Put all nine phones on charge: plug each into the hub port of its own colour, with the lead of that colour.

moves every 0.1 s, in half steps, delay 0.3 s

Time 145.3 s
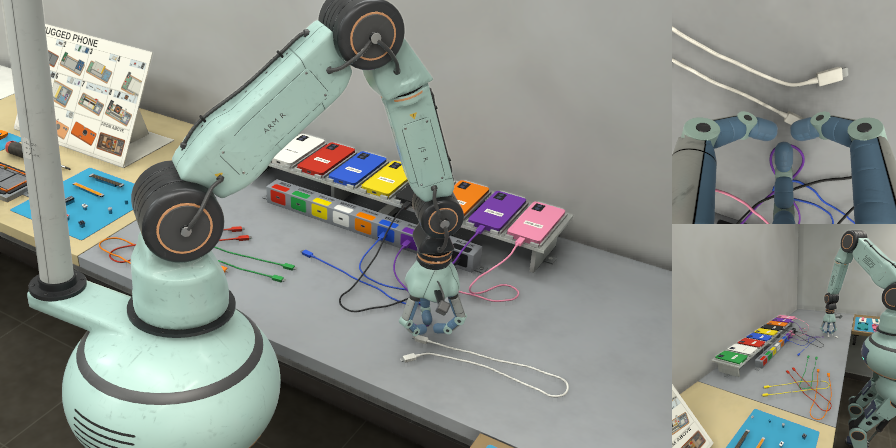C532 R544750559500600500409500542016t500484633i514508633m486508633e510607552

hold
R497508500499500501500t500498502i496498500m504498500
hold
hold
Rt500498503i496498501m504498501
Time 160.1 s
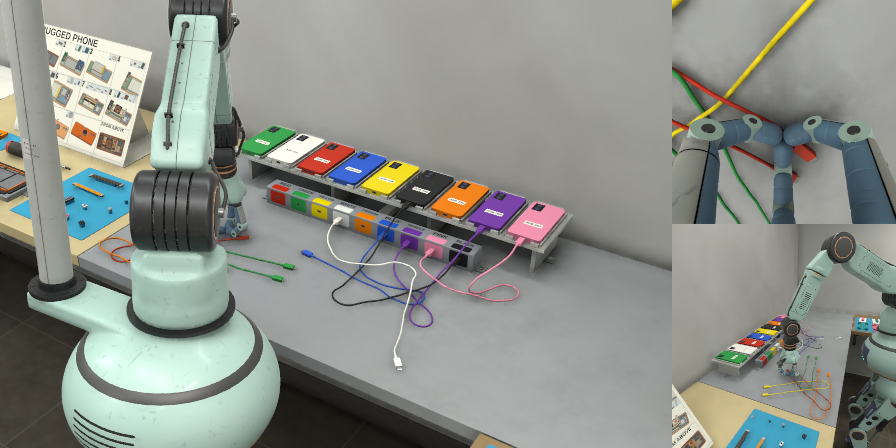C532 R441756654499600501594501533003t500489630i507505632m491504631e444620607

R503476500
R500474500t500502499i495496497
R500472500
R500482500
Rm504500499
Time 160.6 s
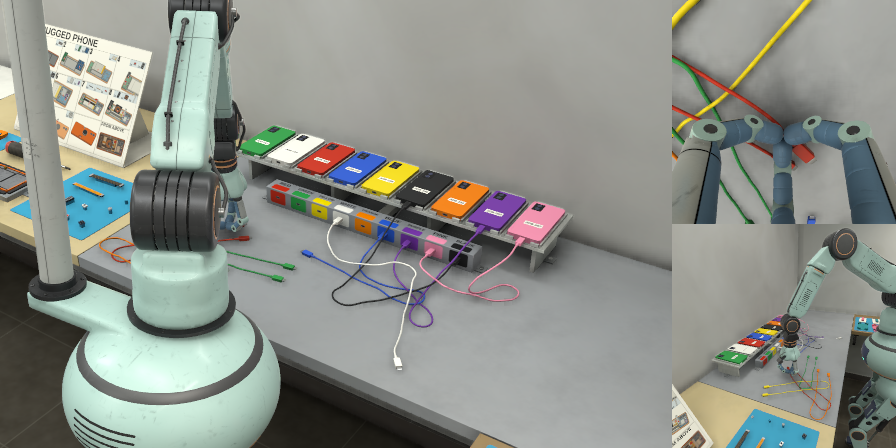C532 R442752653499600500594501533002t500490632i507505632m492503631e445617605

hold
hold
Rt500503499m504500498
hold
Ri495497496m504500498
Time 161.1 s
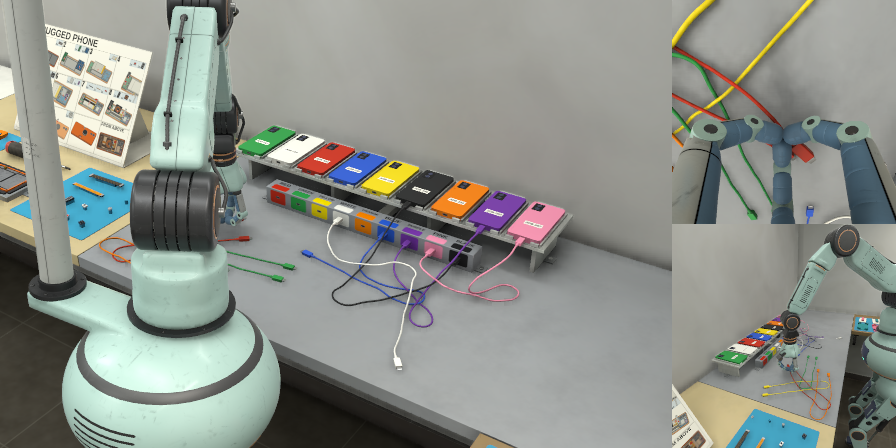C532 R442748653499600500594500533001t500490631i506504633m492503631e445614603

hold
hold
R507496505500494500500
R516494512500486500500
R533492524501472501500
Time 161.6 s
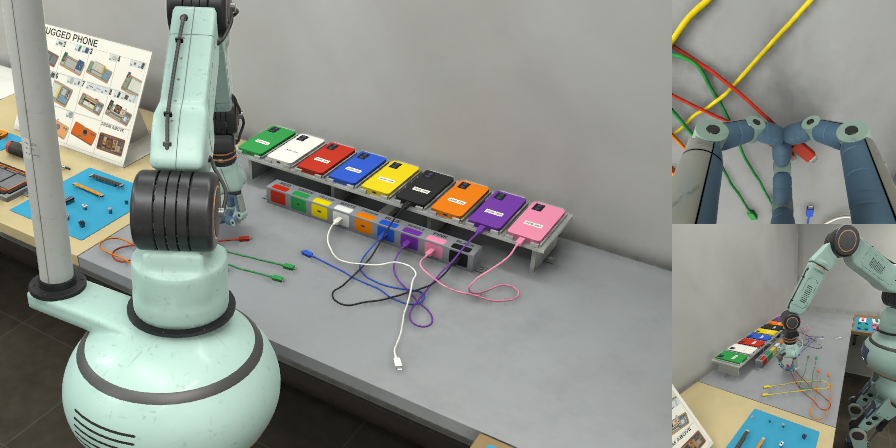C532 R442748653499600500594501533000t500492631i506504633m492502631e445614603

R545494534503460500500
R552498539503450500500
R551504540503440500500
R542514540503440500500
R535522541506442500500
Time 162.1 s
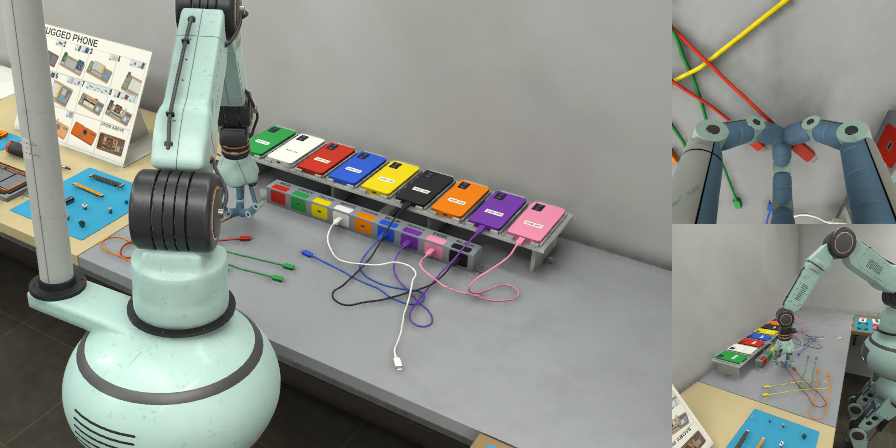C532 R450747659499600501583500556000t500492631i506504633m492502631e448615604

R523520531504456499500
R513514518501474499500
R505508509501488499500
hold
R500500500
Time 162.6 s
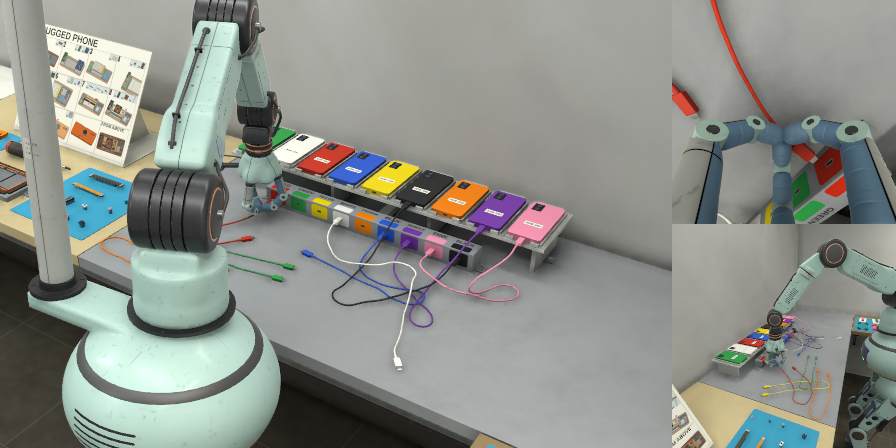C532 R459751669498600503547498588000t500492631i506504633m492502631e454624608

hold
hold
R503500503503498503500
R505498509504496504500
R507498510506496503500
R507498507506498503500
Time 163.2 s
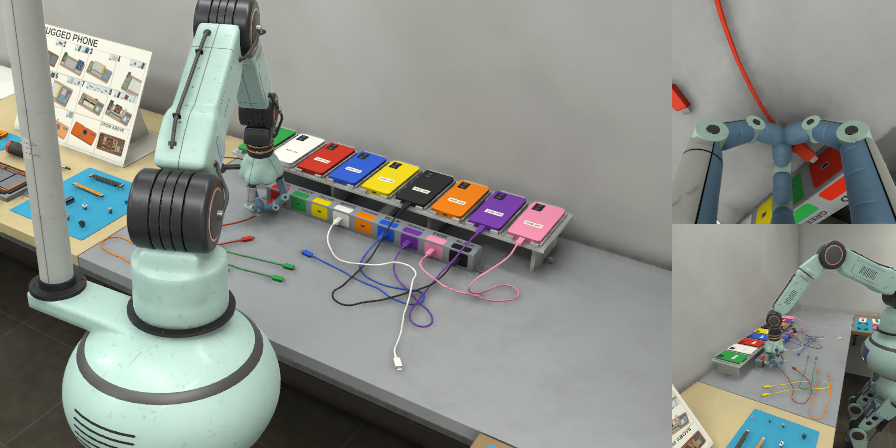C532 R460751670499600504545497589000t500492631i506504633m492502631e455625609

R505500506504498504500
R504502504
R504504504500500500500
R504502504
R504498504
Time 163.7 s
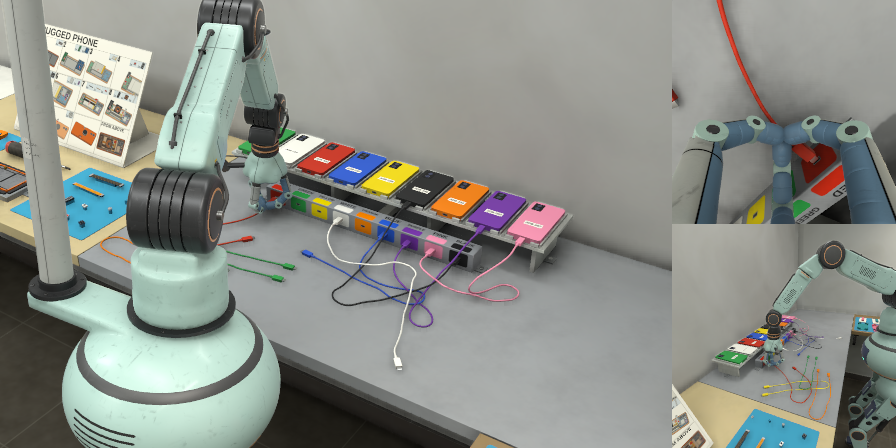C532 R461751672495600508542495591000t500492631i506504633m492502631e457625608

R506494503
R506492503i495497497
R507490505
Rt500502499
Rm505500498
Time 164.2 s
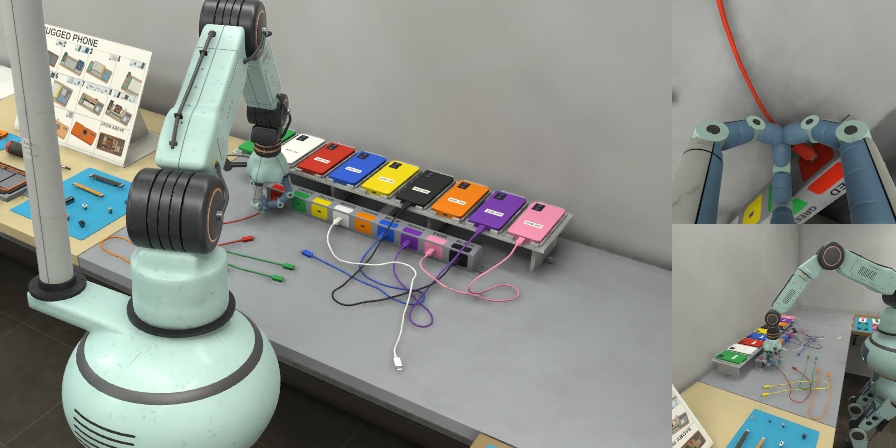C532 R462751673495600508542495591000t500492631i506503632m492502631e457626608

hold
Ri494498496
hold
R501498504
R503498506
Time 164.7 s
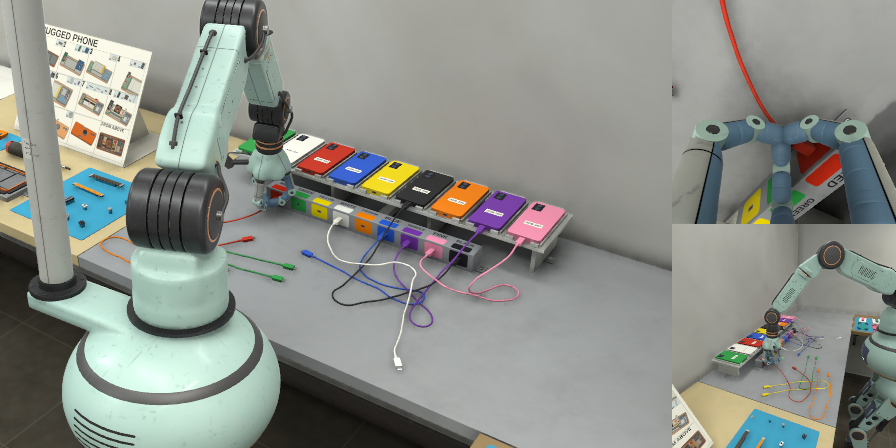C532 R463750673495600508542495591000t500491632i506503633m492501632e458625608

R504500507
R505500509i494498496
hold
hold
R501500501
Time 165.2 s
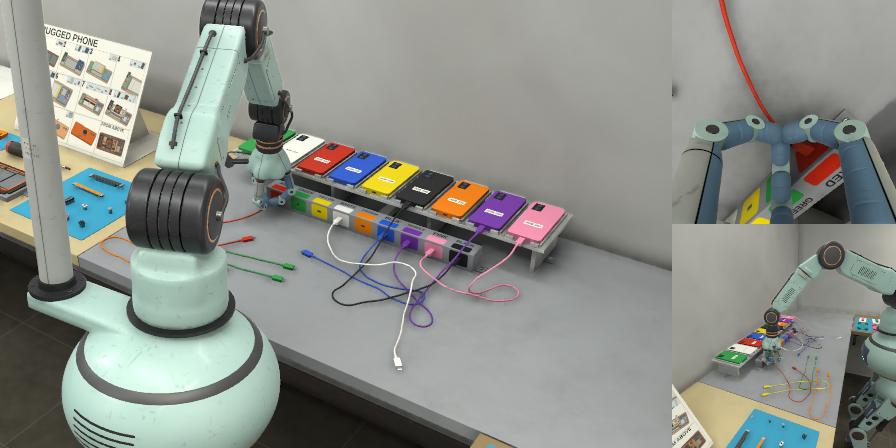C532 R463750674495600508542495591000t500491632i506502633m492500631e458626608

R499500496m504501498
R499500496t500501499i497501498m502502499
Rt500497500i502503499m498504500
Rt500495501i506505500m495506501
Rt500495501
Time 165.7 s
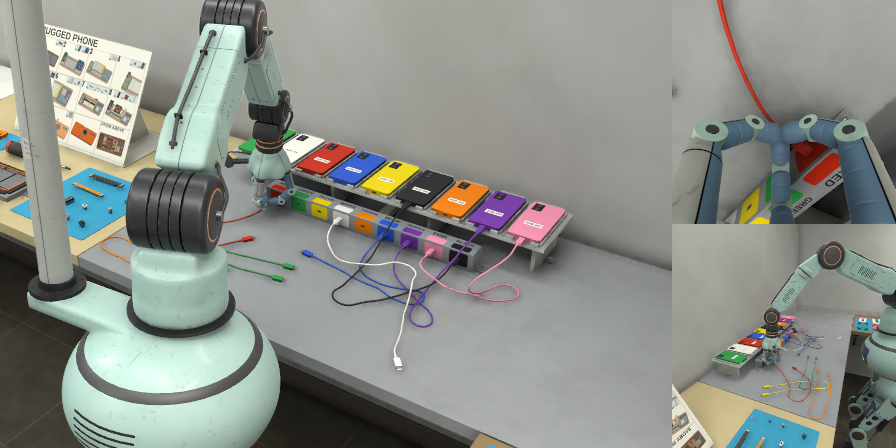C532 R463750674495600508542495591000t500491632i506501633m492500632e458625608

Ri505505500m496504501
Ri503502500m499502500
Ri501501500m500501500
hold
hold
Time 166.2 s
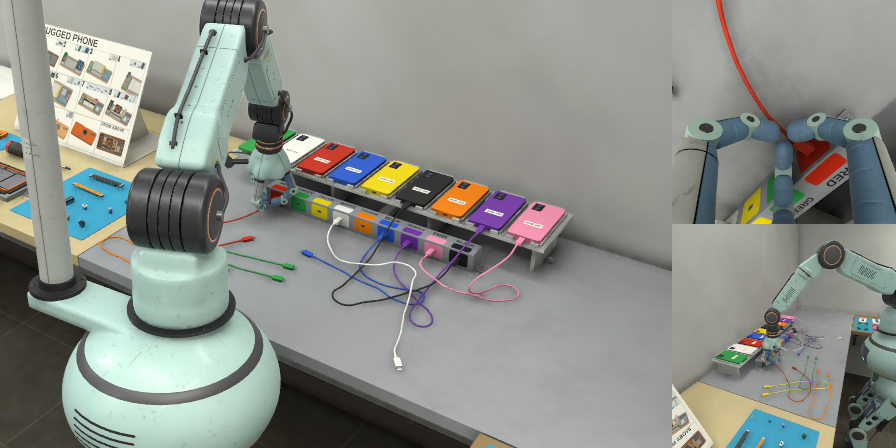C532 R463750673495600508542495591010t500486633i511506633m488506632e458625608

R500494500
R499486499
R498482491500508500500
R497482479499516501500
R502478458496530501500
R508474441496544501500t500498500i501501500m498501500
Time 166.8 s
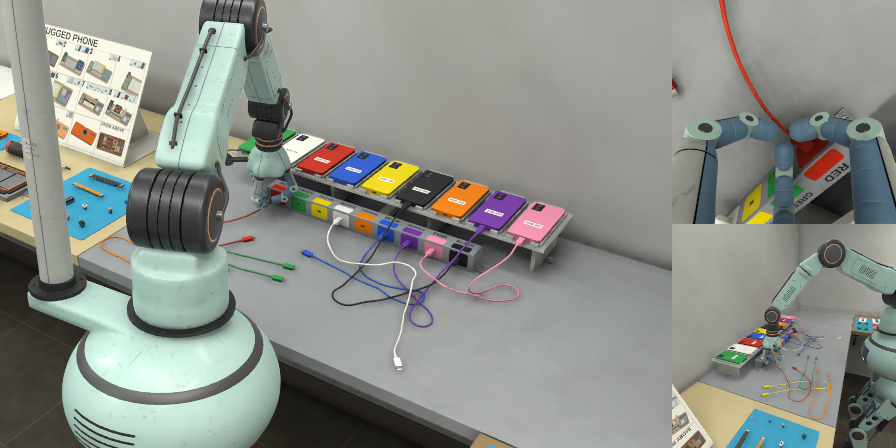C532 R463748673495600508543495590013t500486633i513507632m488507632e458624607

R516478431494556503500
R521484432493562501500
R524488432493564501500
R524488432493566501500
R525488430493566501500
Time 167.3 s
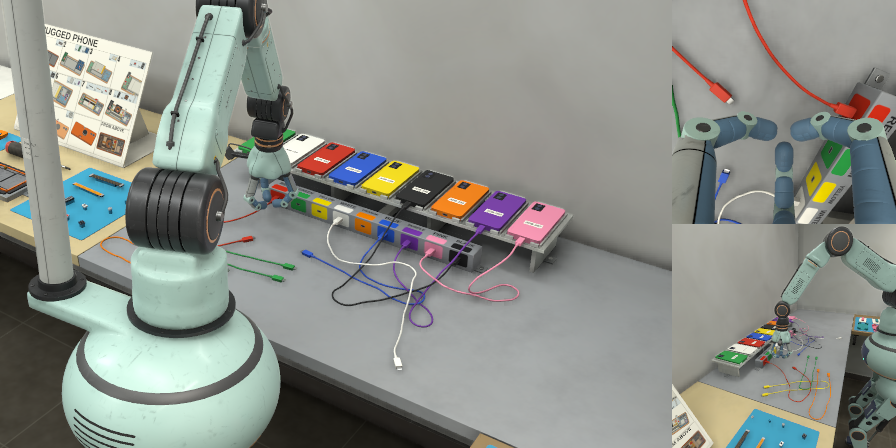C532 R465742659496600506574499567016t500484633i513508632m486508632e458613601

R525488430494566500500
R524488432494566500500
R523488433494566500500
R522490436493564498500
R522490441494558497500
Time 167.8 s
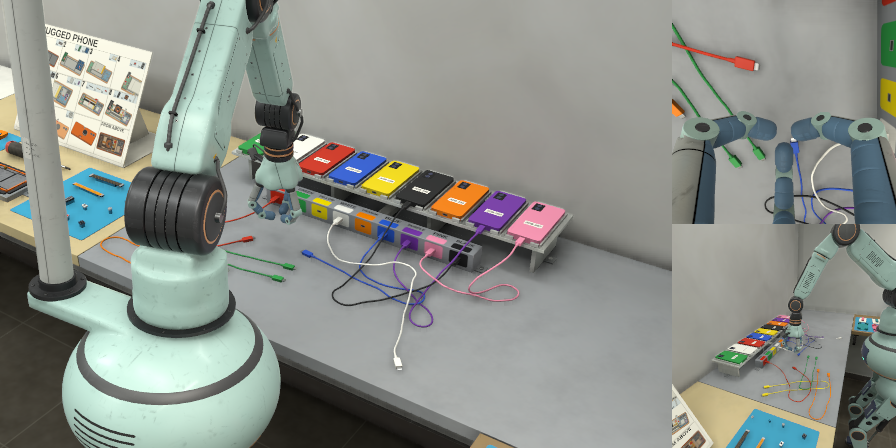C532 R472739639498600503599502510017t500484633i514508632m486508632e462604593

R516492455496544498500
R508494473497528500500
R505498490499514499500
hold
R500500500
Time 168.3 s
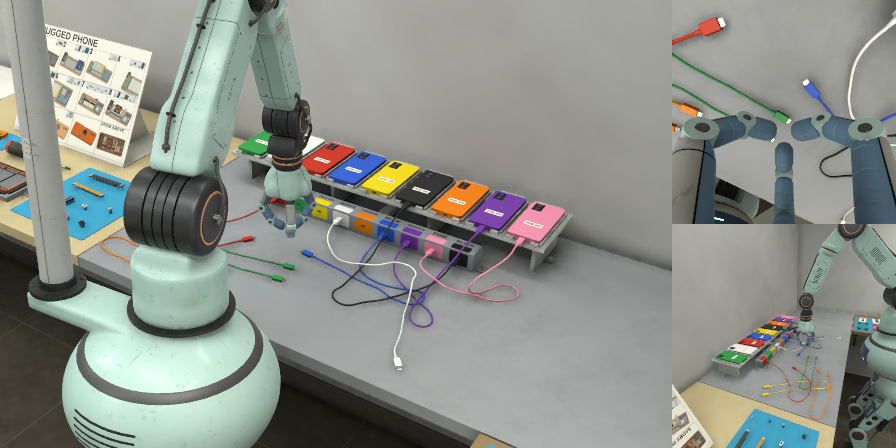C532 R477736625499600501593501462017t500484633i514508632m486508632e465597585

hold
hold
B501504500
B501511500
B502519500
B503526500
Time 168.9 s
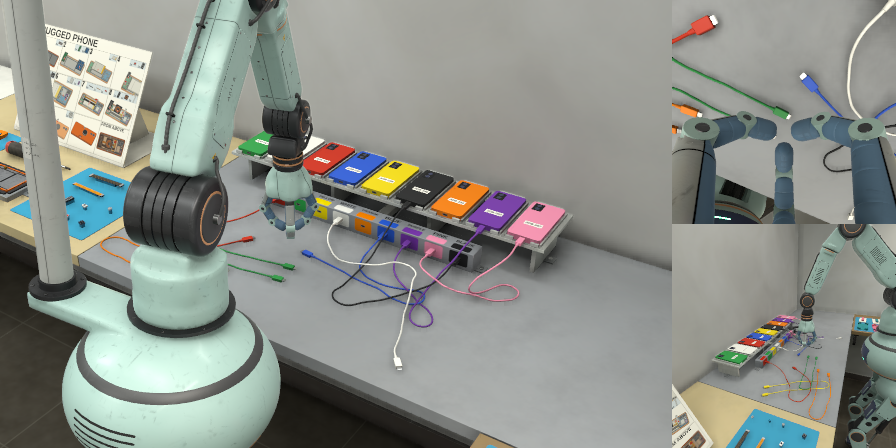C532 R478736624500600500590500457017t500484633i514508632m486508632e465596584

B504529500
B504531500
B504531500
B504528500
B503523500
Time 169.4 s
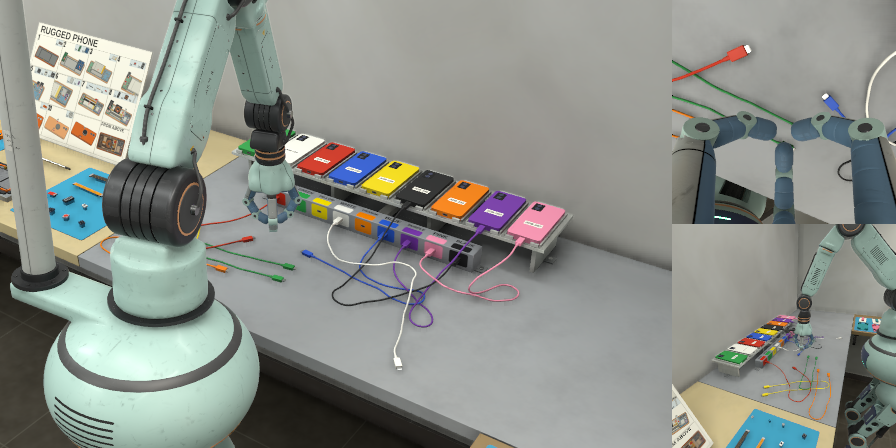C532 R468736631500600500590500457017t500484633i514508632m486508632e456596591

B502516500
B501509500
hold
hold
hold
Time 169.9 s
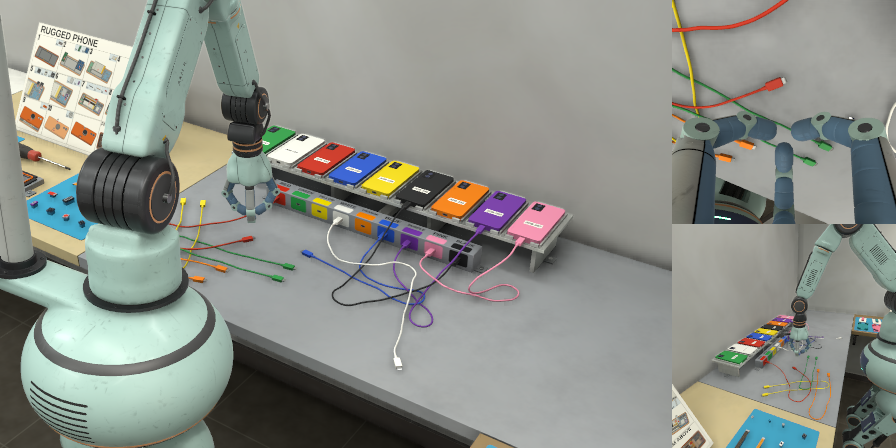C532 R457736639500600500590500457017t500484633i514508632m486508632e444596599

hold
hold
R503494486
R508486468
R515474445
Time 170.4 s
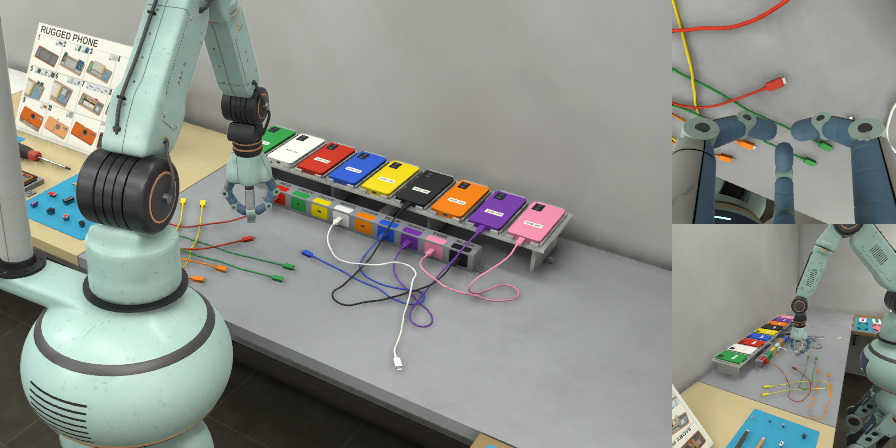C532 R457736639500600500590500457017t500484633i514508632m486508632e444596600

R520464427
R522460417
R523462419
R522464423
R518468431
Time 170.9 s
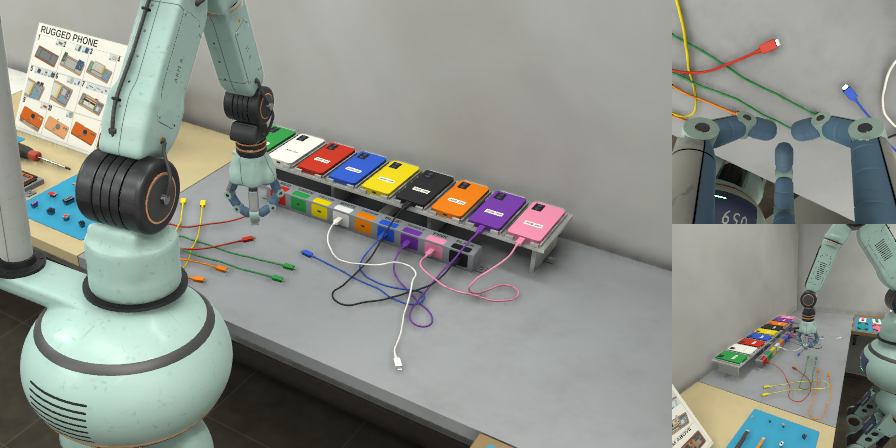C532 R461729625500600501590500457017t500484633i514508632m486508632e445590591

R513476450
R508486468
R503494486
hold
hold
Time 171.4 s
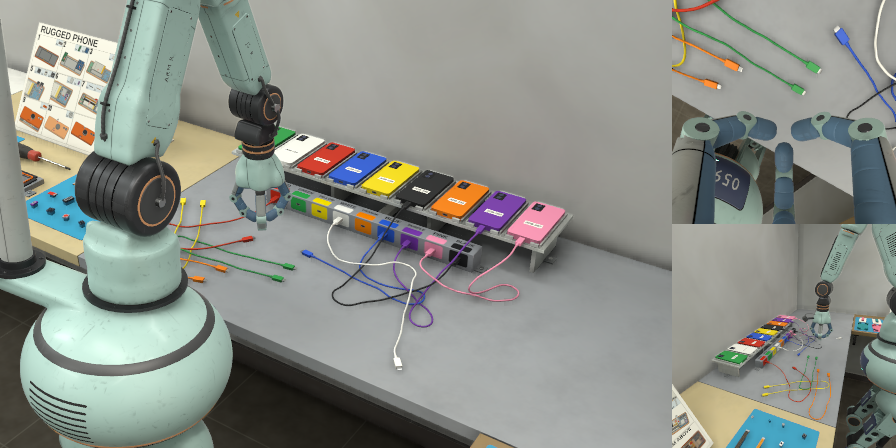C532 R466721607500600501590500457017t500484633i514508632m486508632e443581575

R500502500
R499512496e500512500
R497528494499500501500e497528497
R497544494e496546496
R499550499e496554496
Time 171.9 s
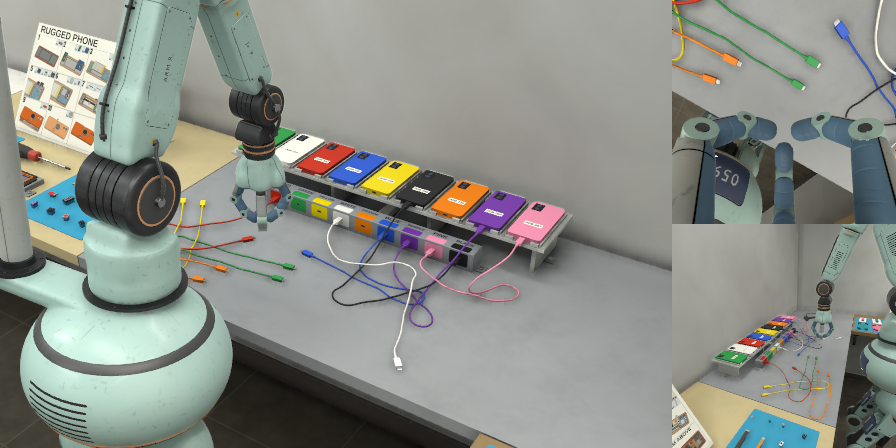C532 R466721606500600500590500457017t500484633i514508632m486508632e443580574

R501546501e495552494
R503538506e492544491
R503538506e492542491
R503538503501500499500e493542493
R501534501e493540493
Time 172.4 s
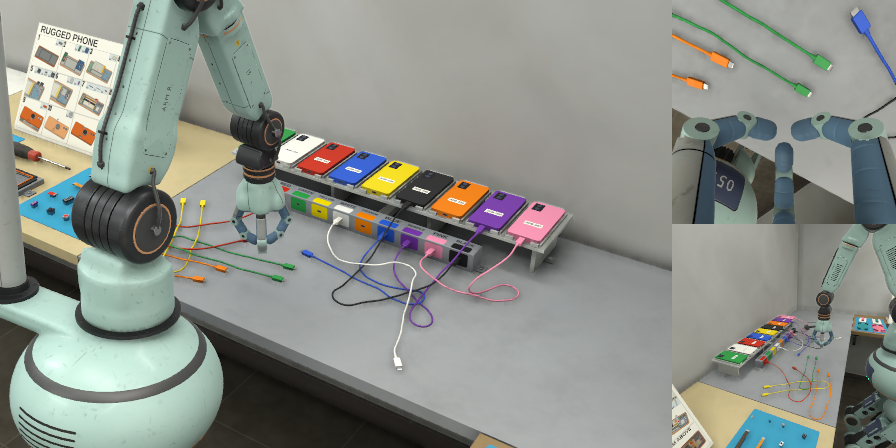C532 R466733605499600499590500457017t500484633i514508632m486508632e443592573

R501526504e491534487
Re492520488
hold
hold
hold
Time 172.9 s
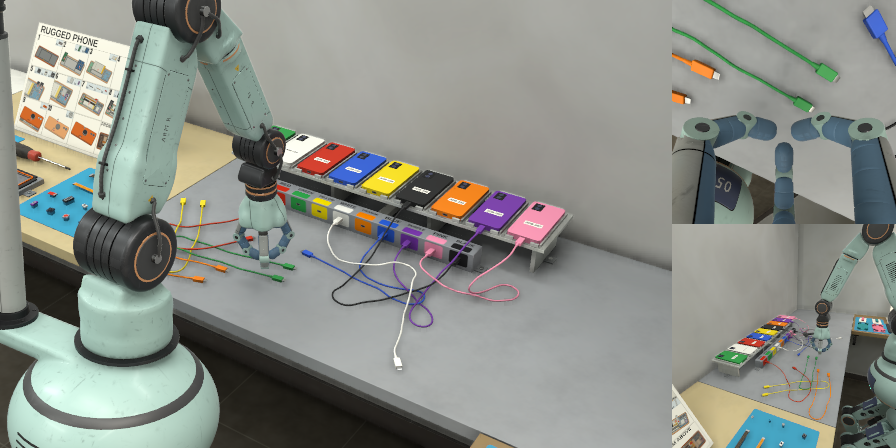C532 R466742606500600500590500457017t500484633i514508632m486508632e441604571

hold
R502524511
R505546523
R503556521
R502554514
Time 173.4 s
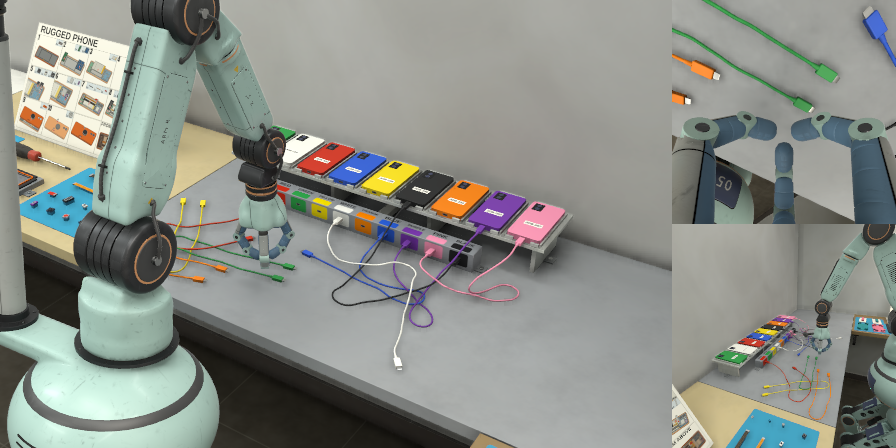C532 R466742607500600500590500457017t500484633i514508632m486508632e441604570

R501542504
R500528500
R500514500
Rt500498502i496497500m504498500
hold
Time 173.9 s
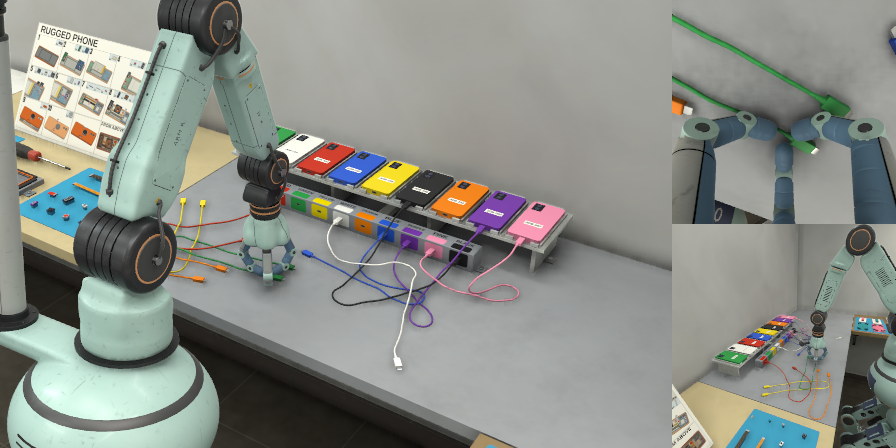C532 R467755611500600500590500457016t500484631i514508632m486508632e448612582

Rm504498501
Rt500500501i499499499m502499499
Rt500505499i493497495m507496495
Rt500510496i487493490m513493490
Rt500512494i485492487m515491487
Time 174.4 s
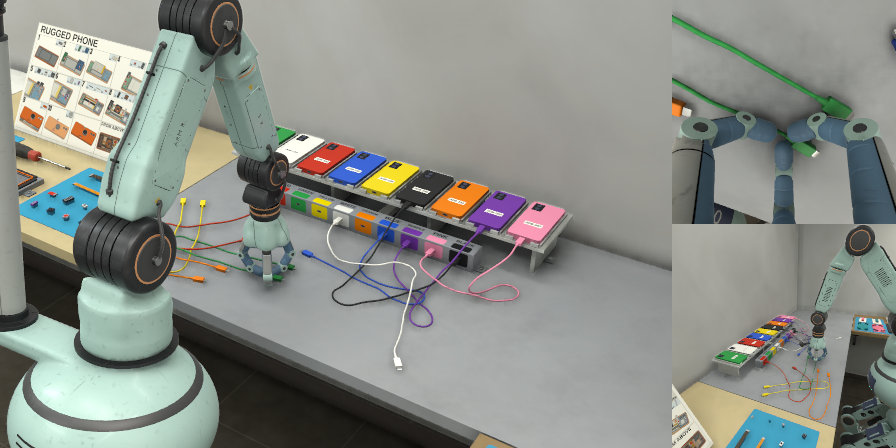C532 R467756611500600500590500457012t500484630i511506632m488507632e448613582

Rt500508497i489494491m511494491
Rt500506499i492495495m508496495
Rt500503500i495497497m505497497
R501504499t500501502i498499500m502499500
R501496499t500500502i499499500
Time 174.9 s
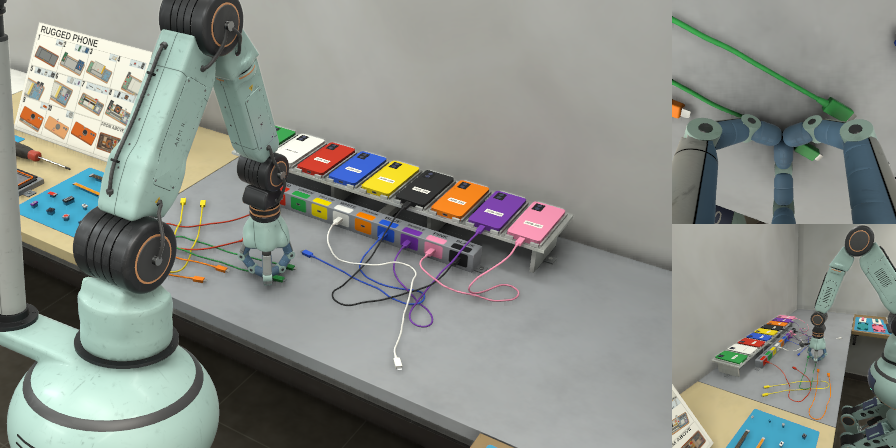C532 R467756611500600500590500457003t500488629i507504629m492504629e448613583

R501488499
R501482499t500501501i498499499
R500478500i497499499
R500474500m502500499
R500472500t500501500m503499499
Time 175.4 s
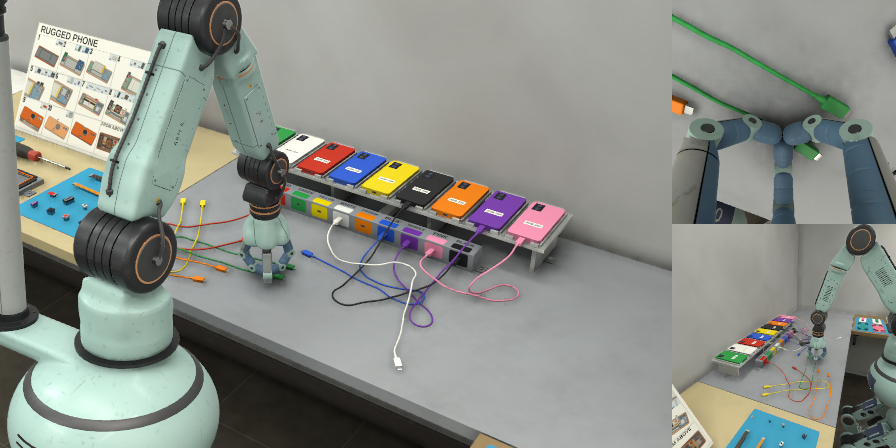C532 R467754611500600500590500457003t500489630i508504631m493503630e447612582

R500482500
Rt500502500
Ri496498498
R500500500t500502499
Rm504499498
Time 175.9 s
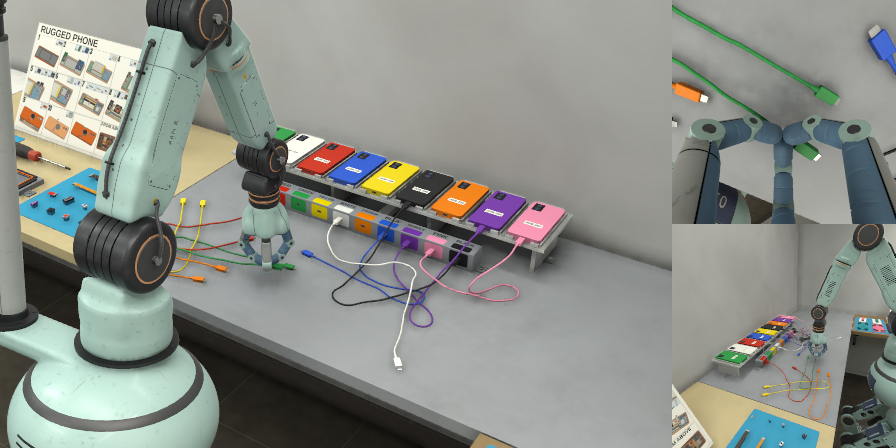C532 R467748611500600500590500457002t500489631i507504631m493503631e445609577

hold
hold
hold
R506490516500492500500
R511480536500482500500
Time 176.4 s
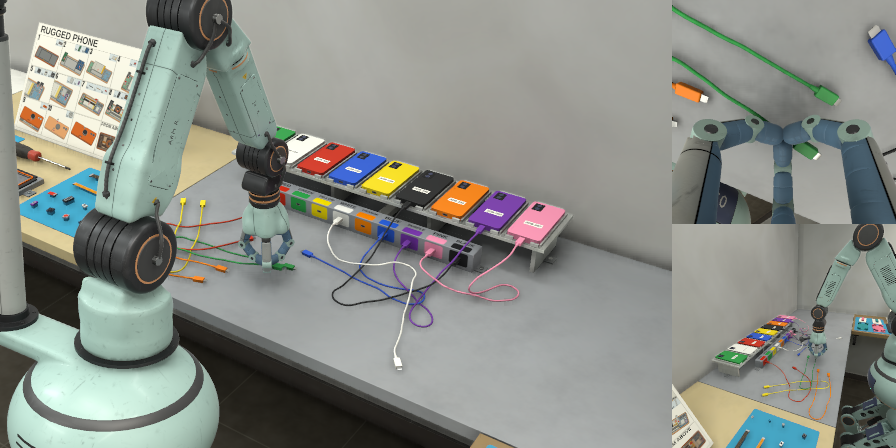C532 R467748611500600500590500457001t500491631i507503632m493503631e444609577

R514468566499466501500
R516458591500450503500
R507458605500438503500
R494466609500430503500
R481478610501426504500
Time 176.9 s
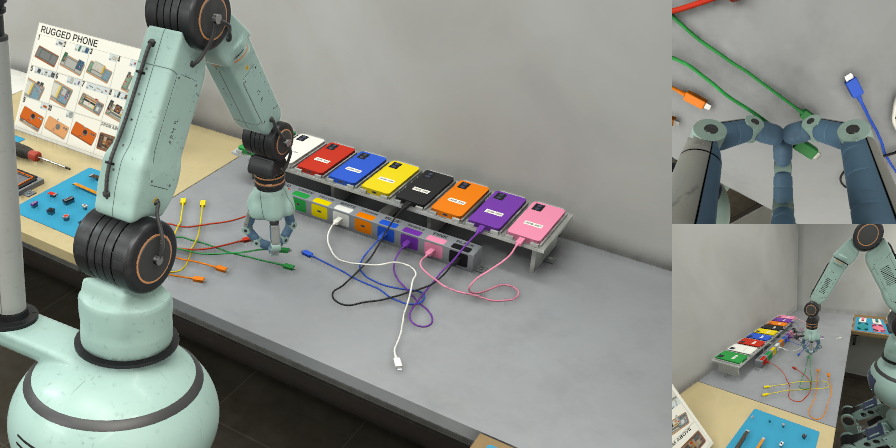C532 R469744619500600499595500470001t500491631i507503632m493503631e444609578

R473490606501426507500
R478510591503428506500
R491532576503424506500
R519554545503426506500
R542566519504434504500t500501500m504499498
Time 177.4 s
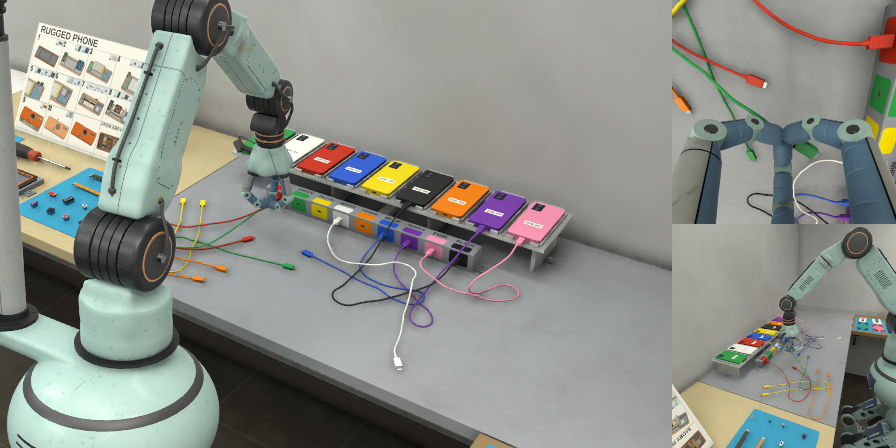C532 R466736651496600497591504541001t500491631i507503632m493503631e443616589

R538550514504452504500t500502499i495498497m505499497
R523530517503470503500i494498496m506498497
R509512510501486499500t500503499i493497496m506498496
R503504503t500503499i492497495m507497496
R500500500500500500500t500503498i491497494m508497495
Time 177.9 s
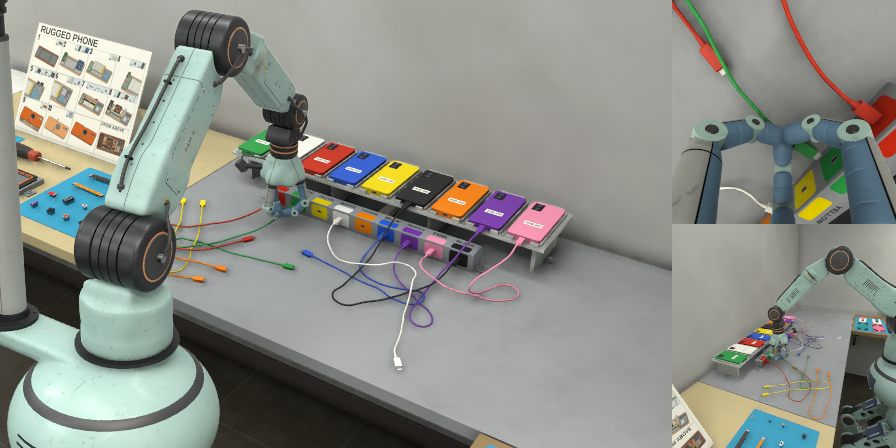C532 R472749660494600496553507585000t500492631i507503632m493503631e449630601

Rt500504497i491496493m509497494
Rt500505497i490496493m510496493
Ri489495492m511496493
R500498506504500502500t500506496m511496492
R502498509507500502500i487495491m512495492
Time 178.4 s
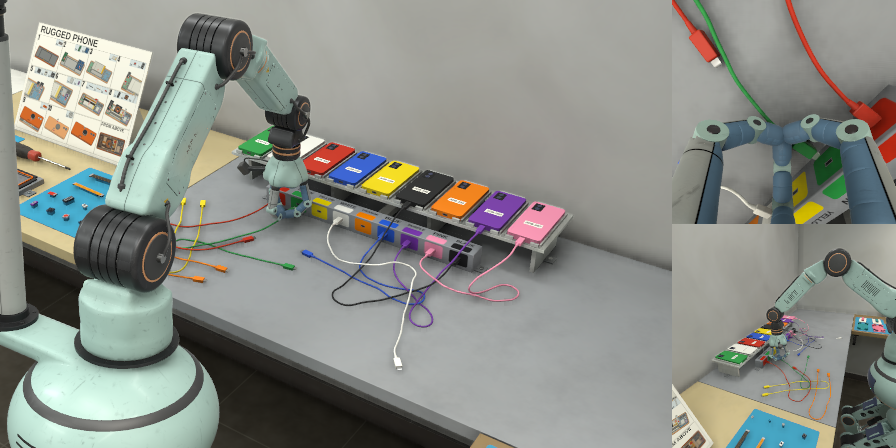C532 R473750661494600496550506587000t500492631i507502632m493502632e450632603

R504498510508500503500t500507495i487494490m513495491
R502498509508500503500i486494489m514494490
R504500504t500508494i485493488m514494489
R503502503503500500500t500509493i484493487m515494488
R503502503t500510493m516493487
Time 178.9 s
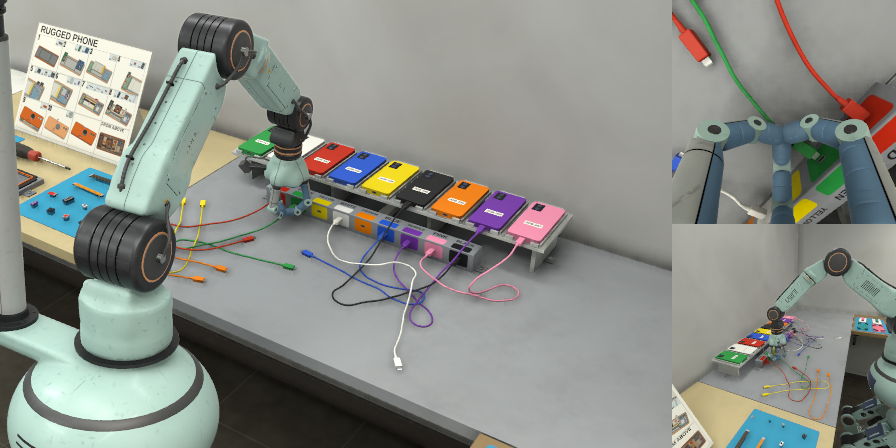C532 R473750664492600501549503587000t500493631i507502632m493501632e450631602

R503502500t500508494i485494488m514494489
R503502500t500506496i488495491m512496492
R503502503
R503502503t500507495i487495490m513495491
R503502503
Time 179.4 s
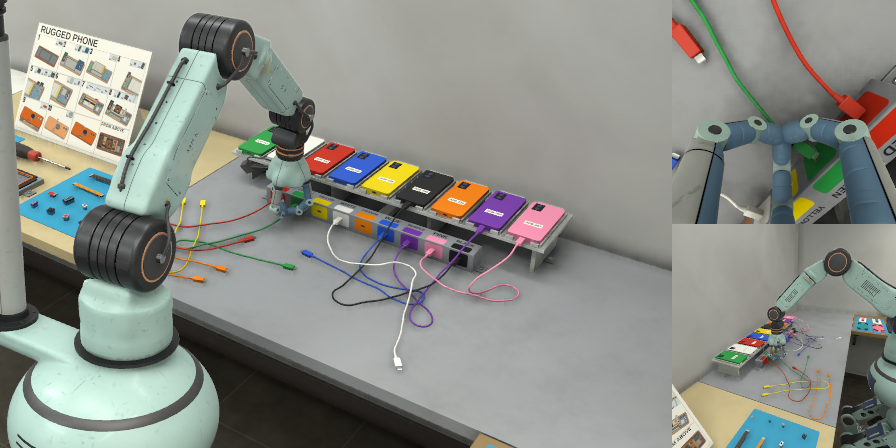C532 R474750664492600503549501587000t500493632i507502633m493501632e451631602

R504498504m513495490
R504494504t500509493i485494487m515494488
R505492506i484493487
R507494507t500508494i485494489m514495489
R507496507t500509493i485494488
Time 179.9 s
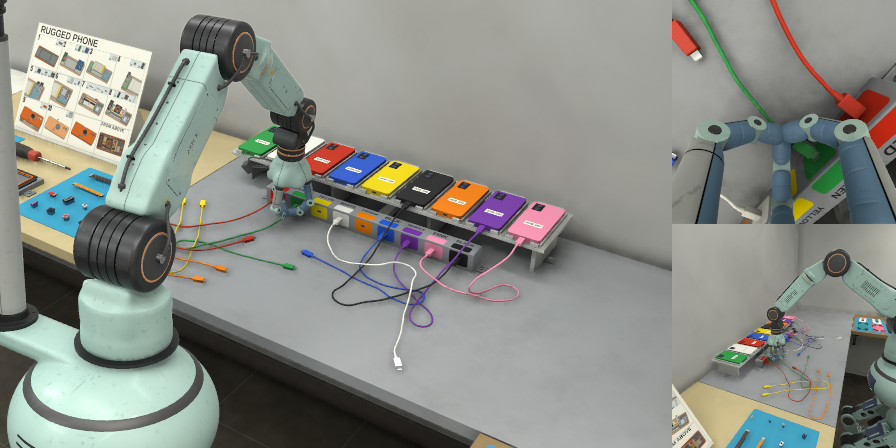C532 R474751665492600503549501587000t500493632i507501633m493501632e451632602

Rt500510493i484494487m516495488
Rt500509494i486495489m514496490
Ri485495488m515496489
Rt500510493m515495488
Rt500511492i484494486m516495487
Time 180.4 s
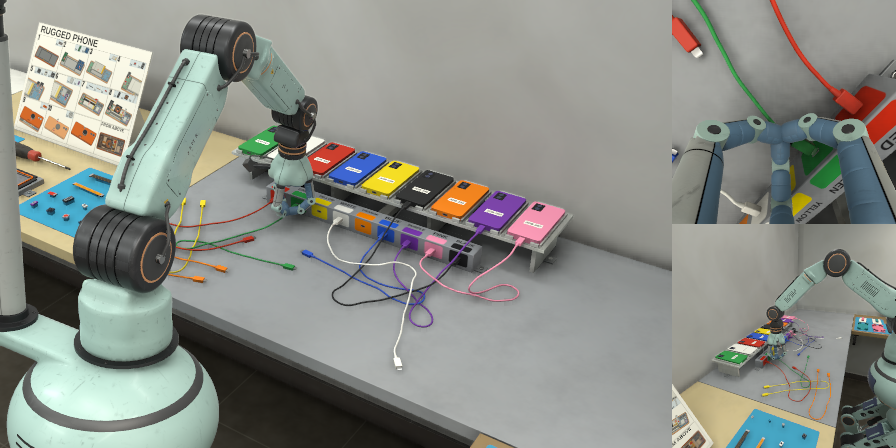C532 R475750665492600503549502587000t500492632i507500633m493500633e451632602

Ri483494486
Rt500512492m517494486
Rt500512491i482493484m518494485
Rt500513491i481493484
Rt500513490i481492483m519493483
Rt500514490i480492482
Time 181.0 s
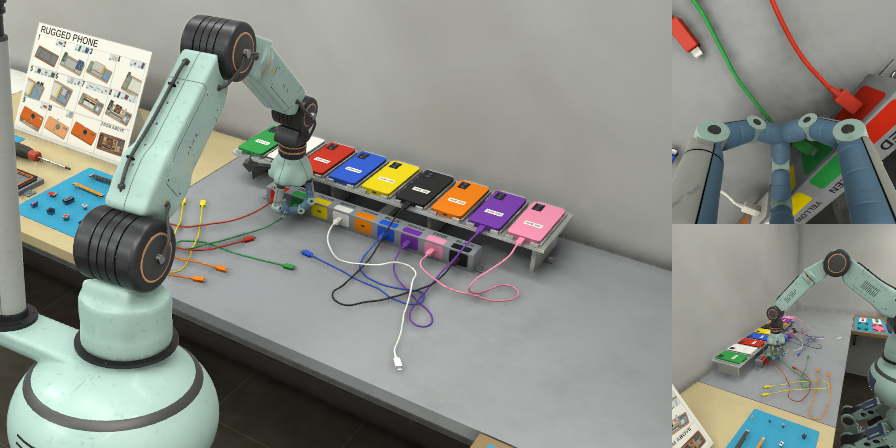C532 R475750665492600503549501587000t500492632i507500633m493500633e451632602

Rm520493483
hold
hold
R504496507
R507496510
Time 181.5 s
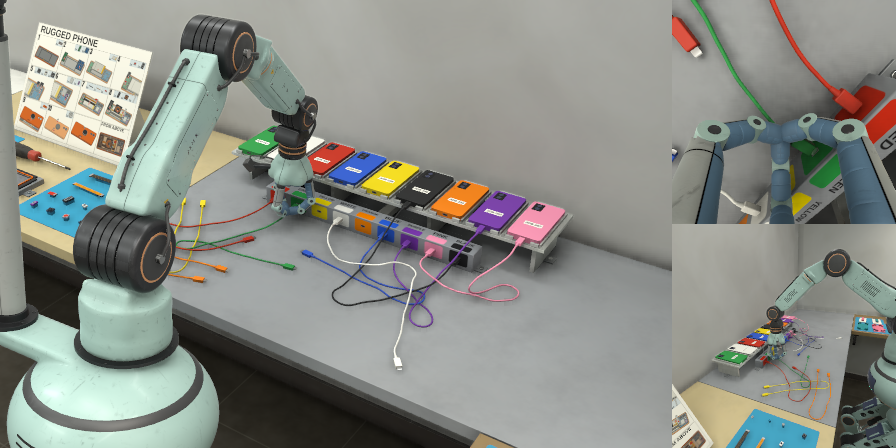C532 R475750665492600503549501587000t500492632i507500633m493500633e451632602

R508496512
R509498513t500514489m520493482
R509498516
R511496517
R509496516
